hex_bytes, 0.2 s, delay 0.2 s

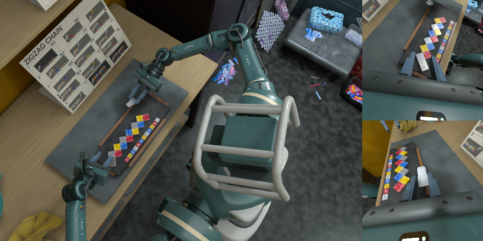R -124 1148 546, -58 42 -70, -78 -2 63, 25. L -216 1108 288, 24 67 70, 95 0 -32, 35. Base. Camera 1229, 5 93 37, 100 -6 0

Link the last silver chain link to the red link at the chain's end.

7D677C7F0AC96AF642CA5800800800800800800AF4800800800
